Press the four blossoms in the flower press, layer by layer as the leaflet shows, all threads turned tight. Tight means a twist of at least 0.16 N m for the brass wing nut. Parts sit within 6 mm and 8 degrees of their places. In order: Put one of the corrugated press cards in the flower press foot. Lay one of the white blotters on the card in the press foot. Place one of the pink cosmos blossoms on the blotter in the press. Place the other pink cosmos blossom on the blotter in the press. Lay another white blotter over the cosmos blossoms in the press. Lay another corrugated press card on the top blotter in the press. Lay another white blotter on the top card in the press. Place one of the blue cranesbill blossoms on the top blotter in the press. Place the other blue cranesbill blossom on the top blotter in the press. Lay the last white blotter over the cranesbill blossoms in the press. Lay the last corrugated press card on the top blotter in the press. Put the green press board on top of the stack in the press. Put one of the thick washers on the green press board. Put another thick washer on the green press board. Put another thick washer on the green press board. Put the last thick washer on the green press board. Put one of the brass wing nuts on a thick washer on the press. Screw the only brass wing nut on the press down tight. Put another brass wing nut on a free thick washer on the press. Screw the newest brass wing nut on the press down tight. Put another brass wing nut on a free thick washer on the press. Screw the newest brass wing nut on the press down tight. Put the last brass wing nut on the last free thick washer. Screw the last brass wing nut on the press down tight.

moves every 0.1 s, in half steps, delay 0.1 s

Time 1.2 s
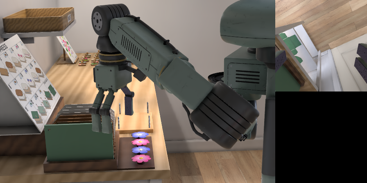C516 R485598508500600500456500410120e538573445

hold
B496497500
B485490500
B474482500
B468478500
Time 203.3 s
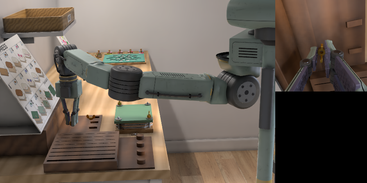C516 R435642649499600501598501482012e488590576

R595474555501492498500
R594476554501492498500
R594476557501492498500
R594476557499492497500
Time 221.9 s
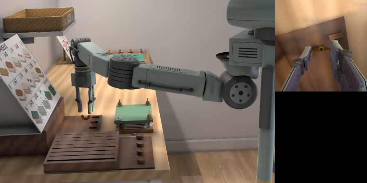C516 R442642685500600500596500472030e485589605

R501500498500552500500
R499500497500562500500
R499500497500570500500
R499500497500572500500
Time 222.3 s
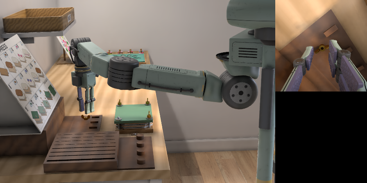C516 R442642684500600500573500432029e485590605

R499500497500576500500
R499498497500572500500
R501498498500568500500
R501500498500564500500
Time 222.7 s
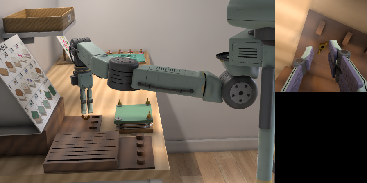C516 R442642684500600500528500404029e485591605

R498500499500556500500
R498500499500548500500
R501498498500538500500
R501500498499530502500
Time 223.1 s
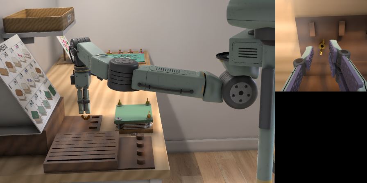C516 R442642683500600500495500400029e485591605

R500500500499520502500
R500500500500514500500
hold
hold
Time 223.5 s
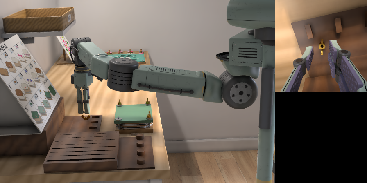C516 R442642683500600500481500402029e485591604

hold
R500516500500502500500
R498532499
R498536499
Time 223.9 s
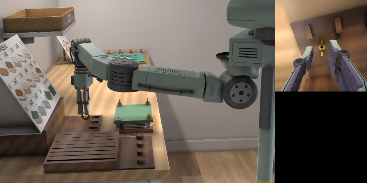C516 R442644683500600500480500402029e484591604

R498532499
R500518500
hold
hold
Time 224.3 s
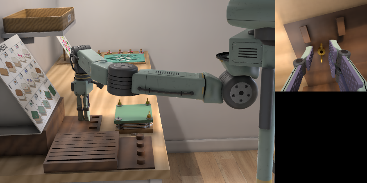C516 R441649683500600500480500402029e484595604

R500500500500500500470
hold
hold
hold
hold
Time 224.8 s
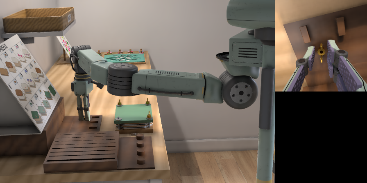C516 R441649683500600500480500402019e484595604

hold
hold
hold
hold
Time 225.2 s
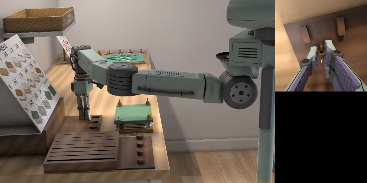C516 R441649683500600500480500402012e484595604

hold
R501480498
R505462496500496500500
R512458489500484500500
R520468477500470500500
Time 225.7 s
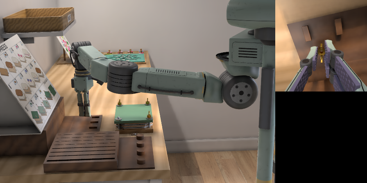C516 R442644683500600500482500402012e484593603

R531474465500452500500
R540474455501438498500
R547472449499428497500
R550472444499422497500
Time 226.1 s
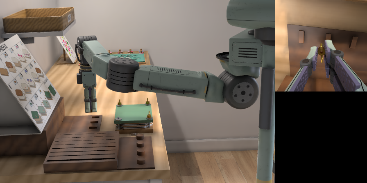C516 R449639675499600500519501402012e485589594

R553470444498420499500
R553470444499422497500
R553470444499422497500e520478439
R553470444501420498500
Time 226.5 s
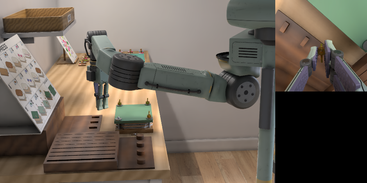C516 R460632663499600500570500429012e488583579

R550470447501424498500
R545472451499430497500
R539476457499440497500
R535480463498448499500
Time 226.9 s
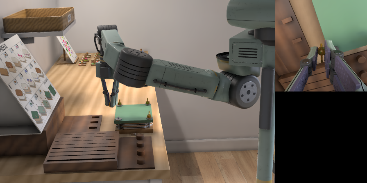C516 R471626652500600501597501475012e494577566

R526488472498460499500
R519496479501470498500
R511510488501482498500
R503520495
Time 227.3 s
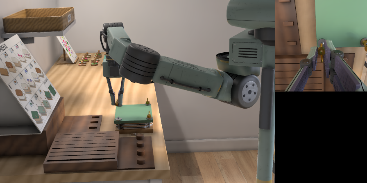C516 R476625646500600501600500502012e499573559

R501518498
R500508500
hold
hold
R500516500
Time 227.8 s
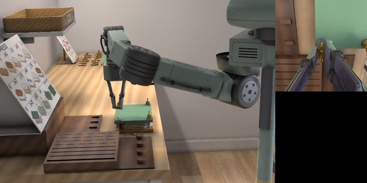C516 R476627646500600501600500503012e499574558

R501532498
R500536500
R500530500
R500524500
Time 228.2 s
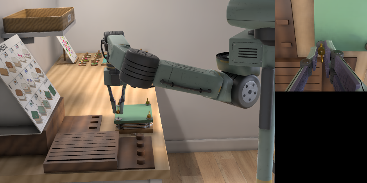C516 R476633646500600501600500503012e498576558

R500518500500506500500
R500510500500538500500
R500506500500574500500
R500506500500594500500
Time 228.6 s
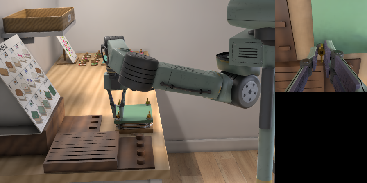C516 R476636646500600501600500493012e498579558

R500506500500596500500
R500506500500594500500
R500506500500590500500
R500500500500558500500
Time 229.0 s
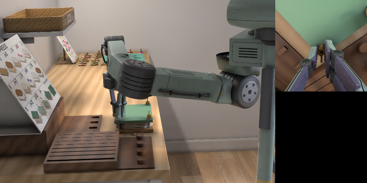C516 R476636646500600500567500426012e496585558

R500496500500522500500
hold
hold
R500496500500500500510
